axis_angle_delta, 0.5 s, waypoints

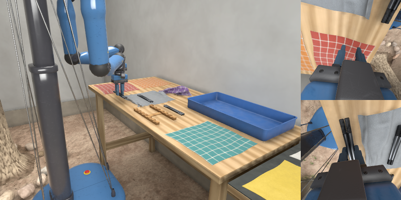R 315 53 54, -1 0 -100, 100 0 -1, 23. L 398 223 92, 0 1 -100, -100 0 0, 33. Base. Camera -265 -1200 478, 52 79 -32, 84 -54 1

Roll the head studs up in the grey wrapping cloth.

right position: 5.7 -2.4 0.1; rotation: -0.69 0.51 0.51 0.1; gripper: 0.0
left position: 0.0 0.0 0.0
base: 0.0 0.0 0.0
